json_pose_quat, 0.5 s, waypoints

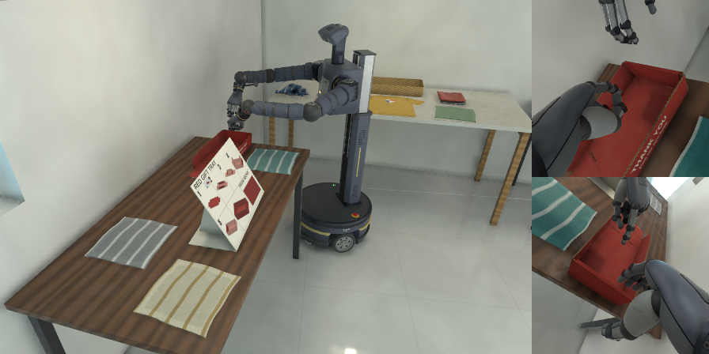R 625 -40 929, 0 0 -100, 48 87 0, 72, tips 15 3 125, 21 90 126, 4 91 125, -12 91 121, -28 92 108. L 656 174 904, 3 -6 -100, -50 87 -7, 0, tips 33 -78 95, 29 -110 121, 6 -40 64, -9 -38 58, -22 -38 55. Base. Camera 873 2018 1703, -17 -85 -50, -98 20 -1
{"right": {"position": [0.625, -0.040, 0.929], "rotation": [0.001, -0.250, -0.968, 0.000], "gripper": 0.072, "thumb": [0.015, 0.003, 0.125], "index": [0.021, 0.090, 0.126], "middle": [0.004, 0.091, 0.125], "ring": [-0.012, 0.091, 0.121], "little": [-0.028, 0.092, 0.108]}, "left": {"position": [0.656, 0.174, 0.904], "rotation": [0.008, -0.257, 0.966, -0.034], "gripper": 0.000, "thumb": [0.033, -0.078, 0.095], "index": [0.029, -0.110, 0.121], "middle": [0.006, -0.040, 0.064], "ring": [-0.009, -0.038, 0.058], "little": [-0.022, -0.038, 0.055]}, "base": [0.000, 0.000, 0.000]}

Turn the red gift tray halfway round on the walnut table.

{"right": {"position": [0.624, -0.053, 0.929], "rotation": [0.000, -0.260, -0.966, 0.000], "gripper": 0.073}, "left": {"position": [0.645, 0.210, 0.905], "rotation": [0.010, -0.283, 0.958, -0.035], "index": [0.029, -0.109, 0.122], "middle": [0.005, -0.040, 0.064]}, "base": [0.000, 0.000, -0.071]}
